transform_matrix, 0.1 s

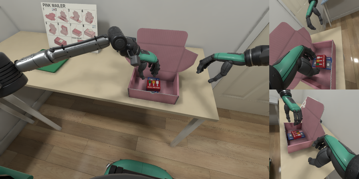R 539 -202 923, -15 33 -93, 71 70 13, 45, tips 14 17 124, 21 77 125, 4 77 125, -12 78 122, -27 79 109. L 505 39 914, 0 -7 -100, -56 83 -5, 37, tips 15 -20 124, 21 -72 126, 4 -71 125, -12 -73 122, -27 -72 109. Base. Head 12 45. Camera 134 17 1285, 59 15 -79, 20 -98 -3
right matrix: -0.692 0.706 -0.152 0.539 0.637 0.696 0.330 -0.202 0.339 0.131 -0.932 0.923; gripper: 0.045; thumb: 0.014 0.017 0.124; index: 0.021 0.077 0.125; middle: 0.004 0.077 0.125; ring: -0.012 0.078 0.122; little: -0.027 0.079 0.109
left matrix: -0.829 -0.559 -0.001 0.505 -0.558 0.827 -0.066 0.039 0.038 -0.054 -0.998 0.914; gripper: 0.037; thumb: 0.015 -0.020 0.124; index: 0.021 -0.072 0.126; middle: 0.004 -0.071 0.125; ring: -0.012 -0.073 0.122; little: -0.027 -0.072 0.109
base: 0.000 0.000 0.000
head: 0.208 0.787

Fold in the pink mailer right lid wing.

right matrix: -0.589 0.785 -0.193 0.553 0.674 0.608 0.420 -0.203 0.447 0.117 -0.887 0.923; thumb: 0.015 0.017 0.124; index: 0.021 0.076 0.125; ring: -0.012 0.078 0.121; little: -0.027 0.080 0.109
left matrix: -0.720 -0.694 0.001 0.500 -0.691 0.716 -0.096 0.043 0.066 -0.070 -0.995 0.912; gripper: 0.027; thumb: 0.015 -0.024 0.124; index: 0.021 -0.068 0.126; middle: 0.004 -0.068 0.125; ring: -0.012 -0.068 0.122; little: -0.027 -0.068 0.109
